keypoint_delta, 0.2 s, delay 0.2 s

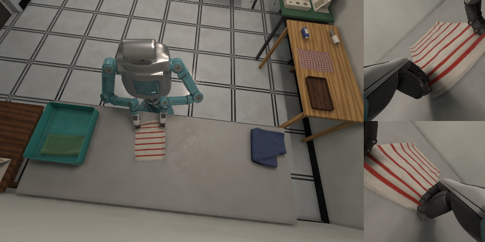R -284 1378 530, 0 100 1, 6 1 -100, 1, tips 16 39 123, 21 55 124, 4 55 124. L -84 1379 552, -4 100 0, -8 -1 100, 10, tips 16 -36 123, 21 -61 125, 4 -62 125. Base. Camera 2195, 6 92 38, 100 -6 0

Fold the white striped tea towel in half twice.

R500501500500500496500500504t501514495i499491496m499497498 L499489502500500517502501487t500509501i500493500m500495501 B500500500
